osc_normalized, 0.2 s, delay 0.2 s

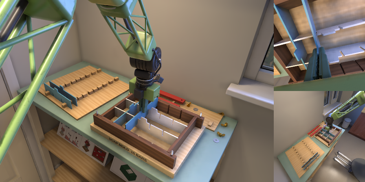R 911 -111 87, 0 0 -100, -31 -95 0, 3. Base. Camera 256 -281 632, 80 24 -55, 31 -95 3

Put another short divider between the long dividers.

[0.001, 0.000, -0.020, 0.000, 0.000, 0.000, 1.00, 0.000, 0.000, 0.000]
